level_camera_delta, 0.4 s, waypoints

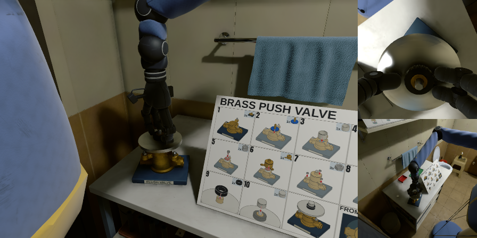R -72 345 628, 0 100 -1, -46 1 89, 45, tips 0 -35 159, 15 33 160, -15 33 160. Camera 1276, -2 42 91, 100 4 0

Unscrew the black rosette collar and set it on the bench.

R499501500500557499482t500508500i500489500m500492500
